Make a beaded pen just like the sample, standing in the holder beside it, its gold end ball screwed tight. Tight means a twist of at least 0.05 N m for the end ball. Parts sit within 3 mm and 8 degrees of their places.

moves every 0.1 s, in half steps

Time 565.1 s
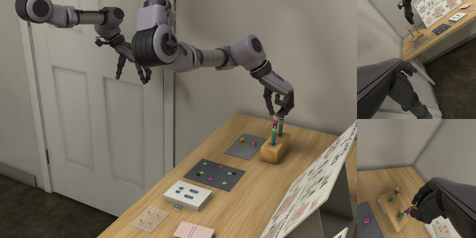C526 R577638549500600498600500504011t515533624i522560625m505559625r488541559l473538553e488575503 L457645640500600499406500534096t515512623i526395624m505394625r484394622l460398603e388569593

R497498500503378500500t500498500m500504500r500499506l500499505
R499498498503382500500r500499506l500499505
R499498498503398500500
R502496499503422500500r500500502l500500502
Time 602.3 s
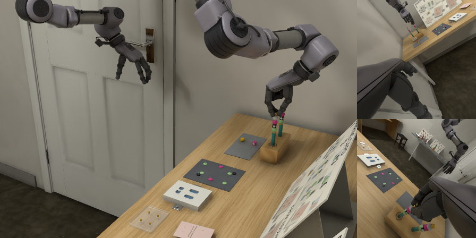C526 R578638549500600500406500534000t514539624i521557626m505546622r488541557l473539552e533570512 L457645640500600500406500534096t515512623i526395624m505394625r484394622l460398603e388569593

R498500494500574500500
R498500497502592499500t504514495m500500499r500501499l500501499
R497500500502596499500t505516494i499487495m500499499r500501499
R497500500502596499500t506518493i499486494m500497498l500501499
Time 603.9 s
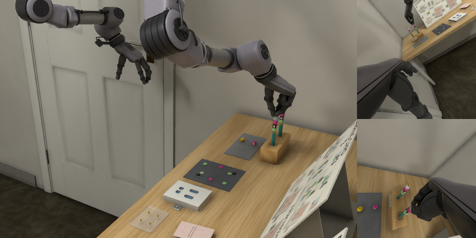C526 R577638549499600500596501529000t515541624i521555626m505547621r488543555l472540551e493567491 L457645640500600500406500534096t515512623i526395624m505394625r484394622l460398603e388569593

R498504501499536498500
hold
hold
R500502500498506501500
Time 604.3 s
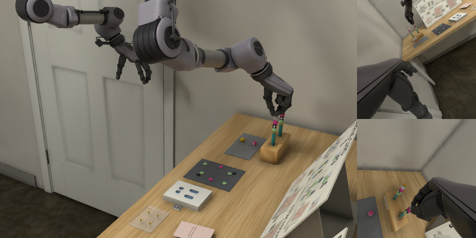C526 R577638549500600500599500514000t516541624i521555626m505547621r488543555l472540551e490570496 L457645640500600500406500534096t515512623i526395624m505394625r484394622l460398603e388569593

R501504502498534501500
R501504502500562500500
R500504503500580500500
R501504502499584498500
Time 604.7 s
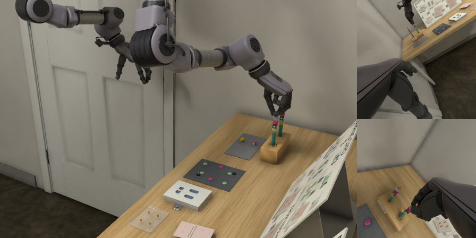C526 R577638549500600501598500478000t516541624i521555626m505547621r488543555l472540551e487577507 L457645640500600500406500534096t515512623i526395624m505394625r484394622l460398603e388569593

R501504502497584500500
R501504502498578501500
R501504502498552501500t502516494i499487495
Rt501518492i499488495m500498499
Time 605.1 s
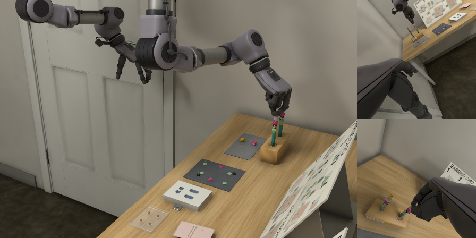C526 R577638549500600500575500434000t516541624i521555626m505547621r488543555l472540551e489584522 L457645640500600500406500534096t515512623i526395624m505394625r484394622l460398603e388569593

R498504501
hold
R500504500500506500500
R500504500500534500500t504517493m500497499
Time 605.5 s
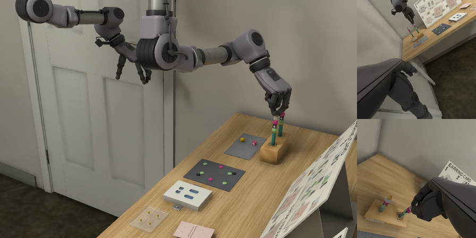C526 R577638550500600500573499432000t515541623i521556626m505547621r488543555l472540551e489584523 L457645640500600500406500534096t515512623i526395624m505394625r484394622l460398603e388569593

R503504500500566500500
R503504500501584502500
R503504500498584501500t503518493
R500506500498554501500
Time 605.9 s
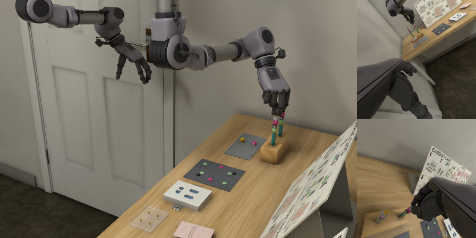C526 R578638550501600500531500405000t514541623i521554625m505547622r488543555l472540551e498587533 L457645640500600500406500534096t515512623i526395624m505394625r484394622l460398603e388569593

R498506501498522501500t503516493i499490496
Rt502509497i499493498m500499500r500500501l500500501
Rt501504499i500496499m500502501r500499502l500500502
Rt501502499i500497499r500499503l500499502
